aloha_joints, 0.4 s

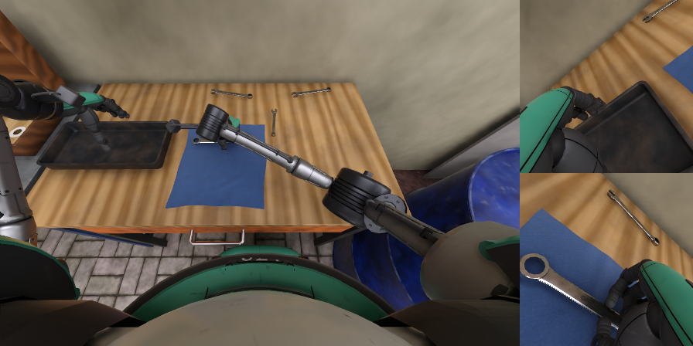R joints 48 -1 -63 83 3 -86 63, 501 116 812, 1 -1 -100, 100 1 1, 5, tips 18 33 106, 18 60 108, 6 44 65, -10 42 58, -22 41 52. L joints 8 33 23 122 39 -93 1, 448 390 929, 0 0 -100, -100 0 0, 96, tips 15 12 123, 21 -106 124, 4 -106 125, -13 -107 122, -28 -104 102. Torso joints 250. Base. Head 0 54. Camera 121 0 1284, 48 0 -88, 0 -100 0
[0.146, 0.577, 0.399, 2.130, 0.689, -1.626, 0.013, 1.00, 0.015, 0.012, 0.123, 0.021, -0.106, 0.124, 0.004, -0.106, 0.125, -0.013, -0.107, 0.122, -0.028, -0.104, 0.102, 0.838, -0.024, -1.107, 1.451, 0.046, -1.504, 1.092, 0.05, 0.018, 0.033, 0.106, 0.018, 0.060, 0.108, 0.006, 0.044, 0.065, -0.010, 0.042, 0.058, -0.022, 0.041, 0.052, 0.250, 0.000, 0.000, 0.000, -0.001, 0.951]

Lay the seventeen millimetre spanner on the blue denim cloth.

[0.145, 0.577, 0.399, 2.131, 0.689, -1.626, 0.013, 1.00, 0.015, 0.012, 0.123, 0.021, -0.106, 0.124, 0.004, -0.106, 0.125, -0.013, -0.107, 0.122, -0.028, -0.104, 0.102, 0.866, -0.016, -1.163, 1.421, 0.079, -1.473, 1.144, 0.00, 0.018, 0.035, 0.105, 0.019, 0.056, 0.106, 0.006, 0.044, 0.065, -0.010, 0.042, 0.058, -0.021, 0.040, 0.052, 0.250, 0.000, 0.000, 0.000, -0.001, 0.950]
